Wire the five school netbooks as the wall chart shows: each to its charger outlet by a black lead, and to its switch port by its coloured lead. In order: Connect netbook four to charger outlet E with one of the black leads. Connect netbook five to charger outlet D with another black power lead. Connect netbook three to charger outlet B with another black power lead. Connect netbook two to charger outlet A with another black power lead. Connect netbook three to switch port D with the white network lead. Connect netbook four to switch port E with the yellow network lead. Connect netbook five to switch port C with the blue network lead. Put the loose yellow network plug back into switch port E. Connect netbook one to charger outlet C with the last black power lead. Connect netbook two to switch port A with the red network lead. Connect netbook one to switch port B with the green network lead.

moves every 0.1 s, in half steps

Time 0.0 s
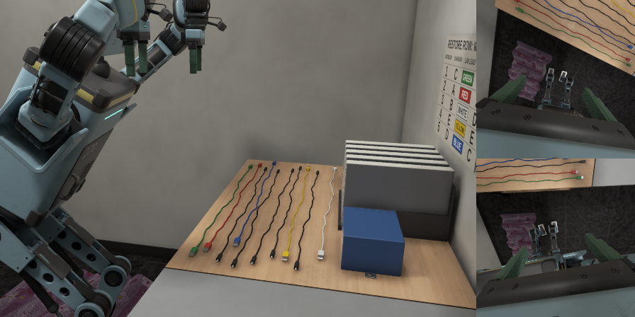C516 R439525531500600500495500400110e423508466 L469530610500600500496500400110e444505676

R500500500500500500491
R510514492500502496500
R525536477500504490477e507534478
R543560462499506482500e507554464
R558576452499510476485
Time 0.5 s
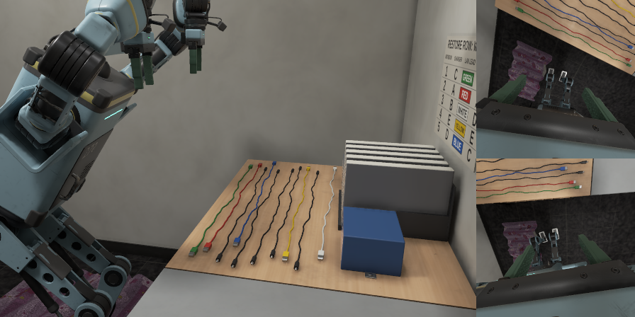C516 R446534525510600500492500400080e424515461 L469530610500600500496500400110e444505676

R564586446497512474500
R564588444497510474485
R564588446497510472500
R564588444495512472485e464560457
R564588444495512472500e461556461
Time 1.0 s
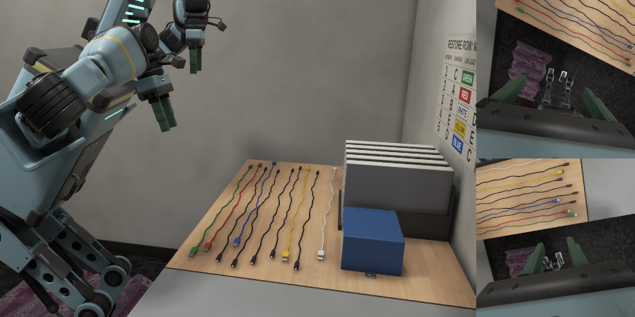C516 R464559510533594493481500402044e418533449 L469530610500600500496500400110e444505676

R564588446495510474485e463554467
R564586446495510474500
R564586446493510474492
R554574454493510476500
R541558464495508482500
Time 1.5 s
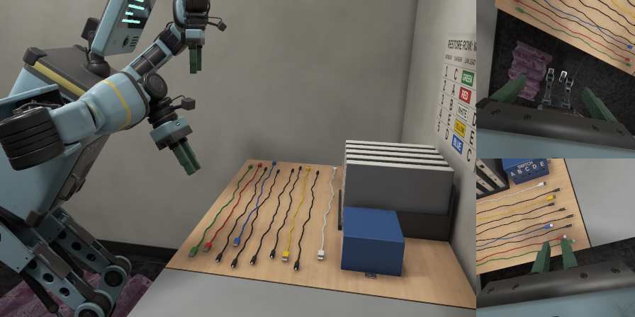C516 R479581496552584484472500404022e409546442 L469530610500600500496500400110e444505676

R525536479498504488500
hold
hold
hold
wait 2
L502500500
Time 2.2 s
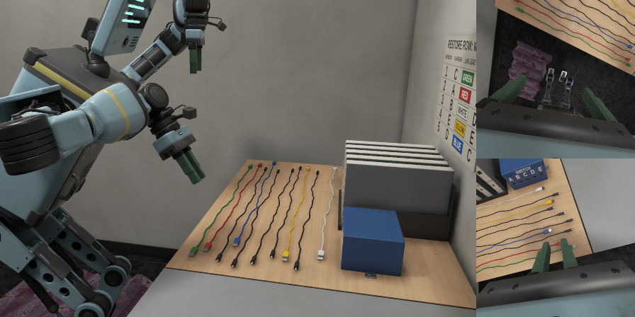C516 R481584494555582483471500404022e408549441 L469530610500600500496500400110e444505676

L506502498500500498500
L512504498498502494500
L518504497496504490500
L522504497496504488500
L528506495495504486500e498500504
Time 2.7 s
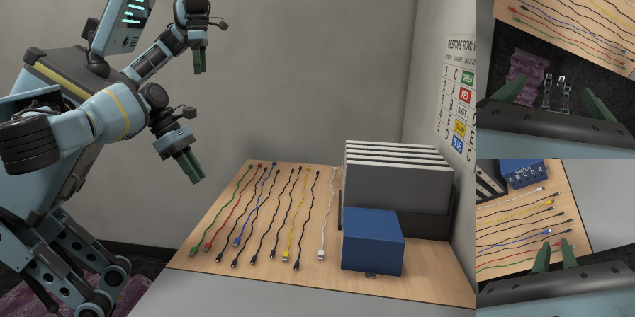C516 R481584494555582483471500404022e408549441 L473531609507600497494498400110e444506677

L534508493495506484500e498500506
L542506492495508480500e498502508
L548504492493510476500e500506508
L552504492493512474500e500508510
L556502492495514470500e498506512
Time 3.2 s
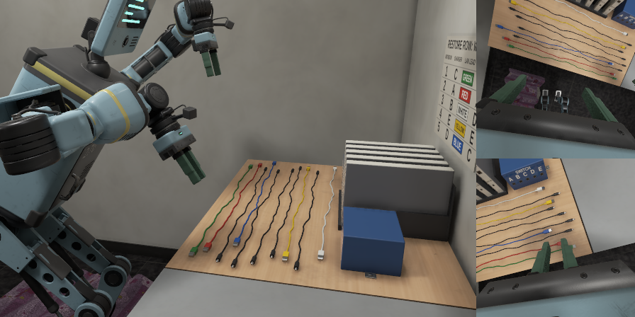C516 R481584494555582483471500404022e408549441 L486532607527596491484495401110e444507678

L560498494497516466500e498506512
L564494494499518464500e500508512
L566490493498520460500e500510512
L568484493500522456500e499510514
L568478493504524454500e499510514
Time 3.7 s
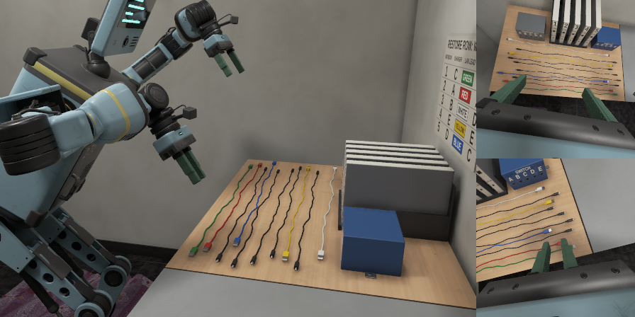C516 R481584494555582483471500404022e408549441 L503530605557580482465504406110e444509682

L566470492508526452500e501510514
L562466492510528450500e501512516
L558460490514530445500e499512516
L550456488520532441500e497514518
L541452484524534441500e497514518
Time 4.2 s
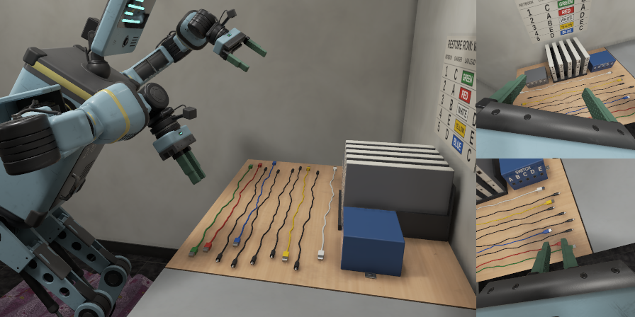C516 R481584494555582483471500404022e408549441 L519519602583548471451538422110e444512686

L529452481526536439500e497514520
L519452475532536437500
L507452476536536435500
L495452476539536432500
L485452483541532430500e489516526
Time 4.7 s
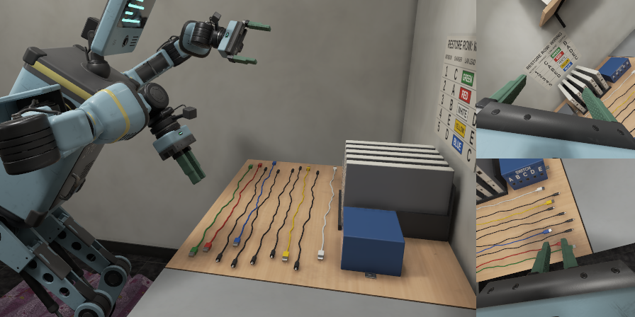C516 R481584494555582483471500404022e408549441 L521506596586508450468585459110e443517691

R500500500 L476454489545530428500e485514529
L466460491549528426500e483516533
L456470492553526422500e483518533
L448486492555524422500e481520533
L444500492557522422500e481520531
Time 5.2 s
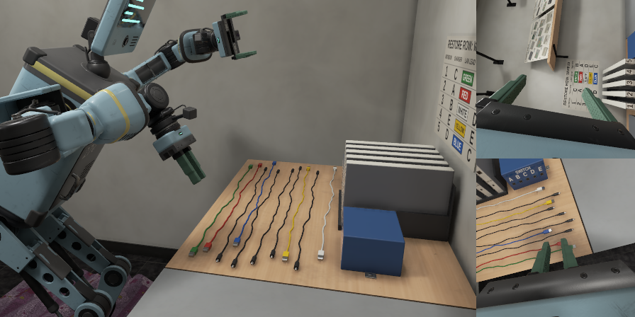C516 R481584494555582483471500404022e408549441 L510499593567483428532594507110e438520699

L440516492559522424500
L438532494559522424500
L440550498561520424500
L444566502563520424500
L446576508563520428500
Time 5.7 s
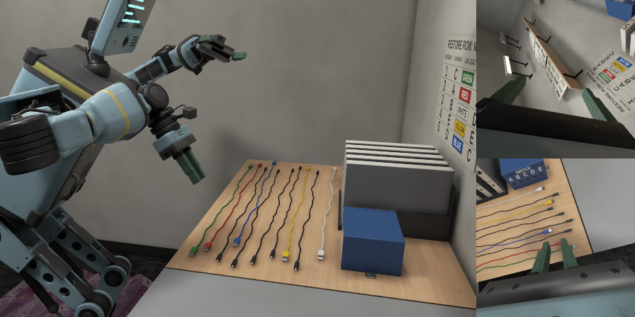C516 R481584494555582483471500404022e408549441 L494511593540493409587534535110e433526707

L453586516563520430500
L459594524563522432500e479522525
L469602533564522436500e483528523
L476606543566520437500
L482606551566520439500
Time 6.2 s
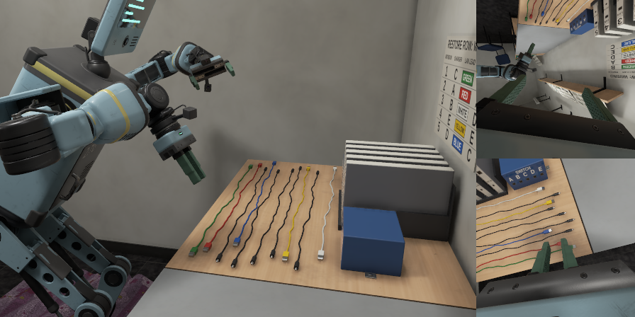C516 R481584494555582483471500404022e408549441 L484538601528529409590458515110e426531714

L488602556564522446500
L497598566564522450500
L501594574564520454500
L505586578562520458500
L507578580561520462500
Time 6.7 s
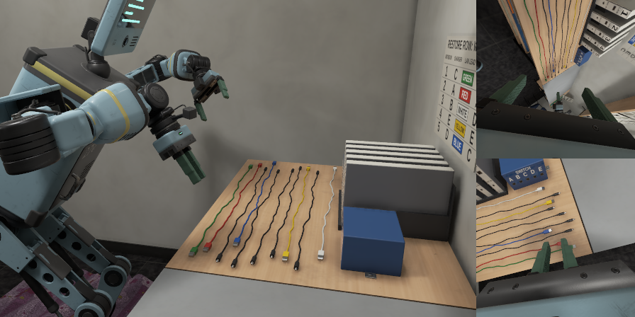C516 R481584494555582483471500404022e408549441 L484563620533564431560429464110e420536719

L509570584561518466500
L511560586559514472500
L511552586555514476500
L511544584553514478500
L509536582549512480500
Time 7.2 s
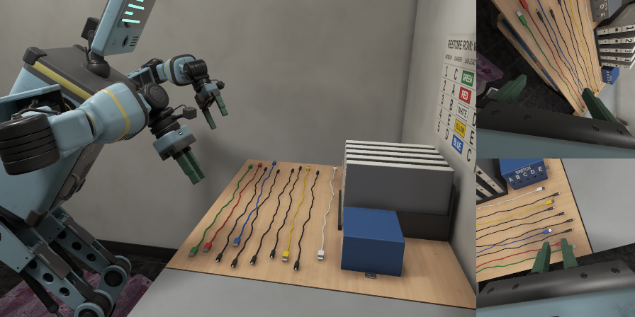C516 R481584494555582483471500404022e408549441 L487578644545582464535447423110e414540722

L507530578547508484500
L507522574544508486500
L507516568540506488500
L504512562538506493500
L502510558534504495500
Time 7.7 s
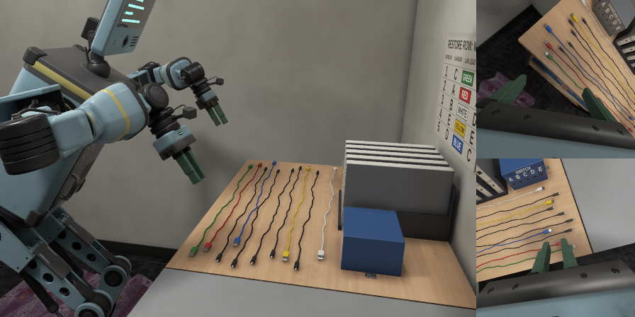C516 R481584494555582483471500404022e408549441 L488583662552585493525477406110e410544724

L502506550530502495500
L500504544526502495500
L499502538522502495500
L499500530518502497500
L499500522514500499500
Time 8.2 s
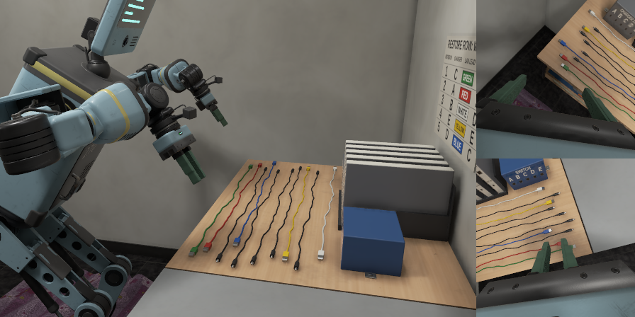C516 R481584494555582483471500404022e408549441 L488584673555583509522496403110e408546725

L499500516510500500500
L500500512506500500500
hold
hold
hold
B502501499
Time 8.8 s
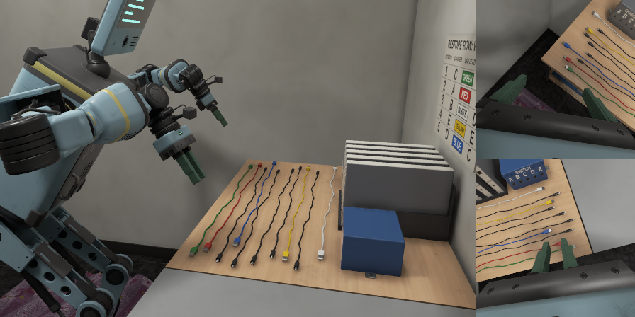C516 R481584494555582483471500404022e408549441 L488584675556582513522500403110e407546725

B509503494
B522507486
L504504500500500500500 B536511478
L508506502 B547515471
B554517467
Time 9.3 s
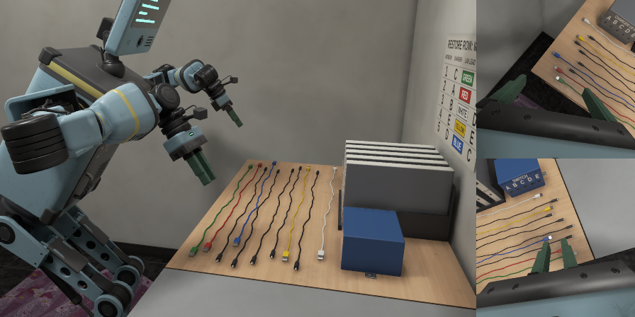C516 R490583491554582480465500406022e413549442 L508584671557582509516500401110e430546726

B557517465
B556516465
B551515468
B543513473
B531510480
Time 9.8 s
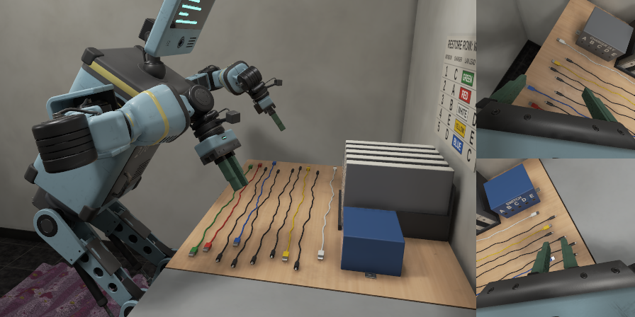C516 R507584482550582473454500411022e425549444 L547584659557582502504500400110e476546724

B516505489
hold
hold
hold
hold
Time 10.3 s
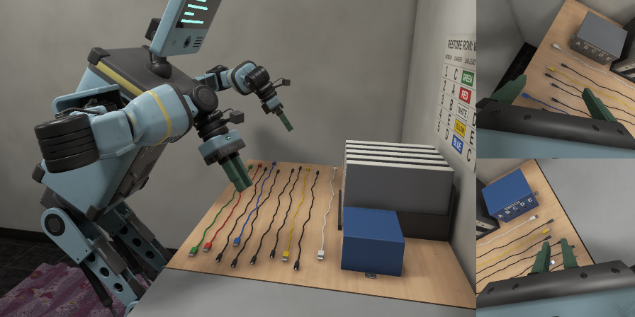C516 R508583481550582472452500412022e426549444 L552583657557582501502500400110e483546723

hold
hold
hold
hold
hold
E500507
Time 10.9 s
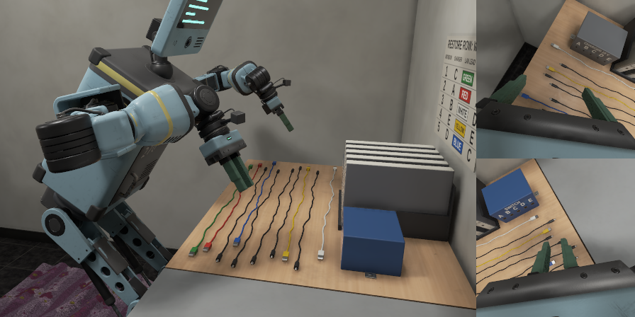C516 R509584481550582472452500412022e426549444 L552584657557582501502500400110e483546723

E500529
E500557
E500577
E500576
E500553
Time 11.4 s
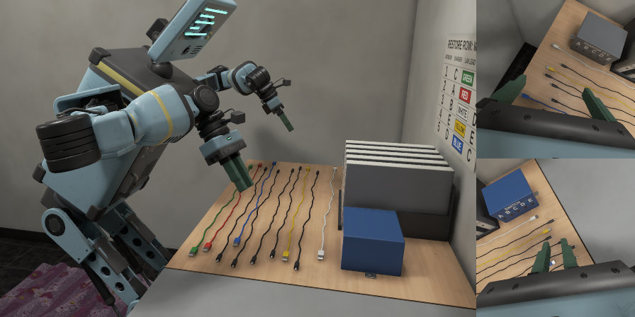C516 R509584481550582472452500412022e426549444 L552584657557582501502500400110e483546723

hold
hold
hold
hold
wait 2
R514510497500516500500 L513510495500484500460
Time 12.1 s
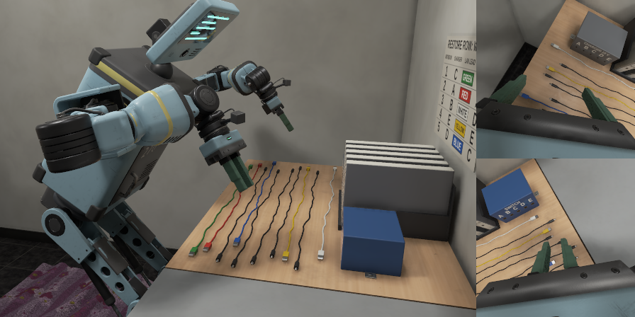C516 R509584481550582472452500412022e426549444 L552584657557582501502500400110e483546723

R529520493500532500497 L528520487500468500460e553482466
R541530490500546500500 L542530479500454500460
R545536489500556500500 L548534478500444500460
R545536491500560500500 L548534476502440500460
R545536491500562500500 L548534476502438500460
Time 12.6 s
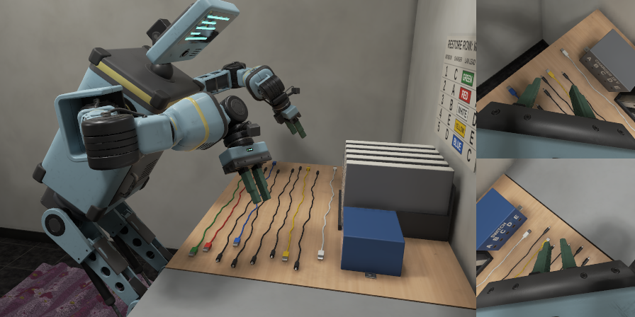C516 R519591478534582454419500441019e447549449 L563591652551582525544500410050e503540708

R545536491500564500500e587502542 L548534476500438498469
R545538491500562500500e582494548 L546536476500438498500
R545542491500562500500e576488551 L544542477500440500500
R545552491500560500500e571496553 L542550477502442500500
R543564491500552498500e564516552 L535562481501446498500e543528415
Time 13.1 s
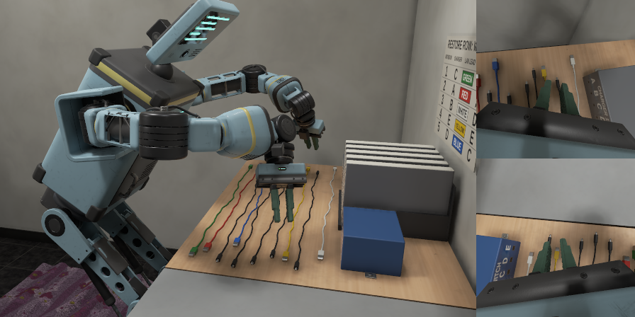C516 R531603476502582443400499496019e468549462 L575603646529582550586501449019e520542683

R539576492500544498500 L525574486500454498500
R530570495500534500500 L516568490500468498500
R520556497500522500500 L509554494500480500500
R510528500 L503526497
R502510500 L500508500
